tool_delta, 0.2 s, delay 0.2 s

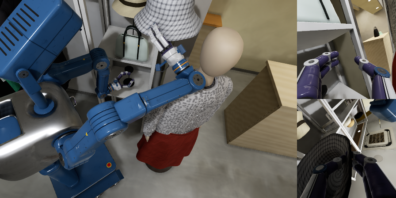R 61 362 544, -61 -39 69, -48 -51 -72, 0, tips 0 -7 144, 12 6 146, -12 4 146. L -33 958 825, 84 -17 51, 54 36 -76, 38, tips 0 28 146, 12 -27 147, -12 -27 147. Camera 2036, 9 83 56, 99 -10 0

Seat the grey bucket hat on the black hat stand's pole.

R533491503499506503500t500526484i500472483m500478487 L589513504480521522501t500500500i500500500m500500500
